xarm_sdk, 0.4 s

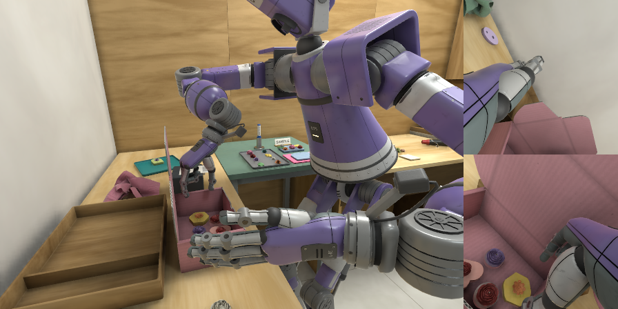R 435 -14 99, 0 0 -100, 99 10 0, 37, tips 15 11 125, 15 83 125, 6 44 74, -10 40 66. L 442 289 218, 14 -97 18, -95 -7 32, 30, tips 55 -104 75, 27 -143 97, 4 -154 102, -18 -145 97. Base. Camera 592 578 387, -38 -87 -30, -91 41 -4
right.set_servo_cartesian([434.7, -14.1, 99.0, -179.8, -0.1, 96.0])
right.set_gripper_position(331)
right.move_thumb(14.9, 10.8, 124.6)
right.move_index(15.3, 82.7, 125.3)
right.move_middle(6.5, 43.6, 73.7)
right.move_ring(-10.0, 40.1, 65.8)
left.set_servo_cartesian([441.5, 289.4, 218.0, 60.6, -68.6, 35.6])
left.set_gripper_position(265)
left.move_thumb(55.5, -103.5, 74.5)
left.move_index(26.5, -143.4, 97.0)
left.move_middle(4.1, -153.6, 101.9)
left.move_ring(-17.6, -144.7, 97.1)
base.move(0.0, 0.0, 0.0)

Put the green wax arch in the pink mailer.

right.set_servo_cartesian([422.9, -51.1, 126.7, -179.9, 0.0, 78.2])
right.set_gripper_position(349)
right.move_thumb(14.9, 9.0, 124.6)
right.move_index(15.3, 84.2, 125.3)
right.move_middle(6.5, 43.6, 74.3)
right.move_ring(-10.0, 40.1, 66.6)
left.set_servo_cartesian([441.6, 289.4, 217.9, 60.7, -68.6, 35.6])
left.set_gripper_position(268)
left.move_index(26.7, -143.9, 96.4)
left.move_middle(4.4, -153.4, 102.0)
left.move_ring(-17.5, -144.7, 97.5)
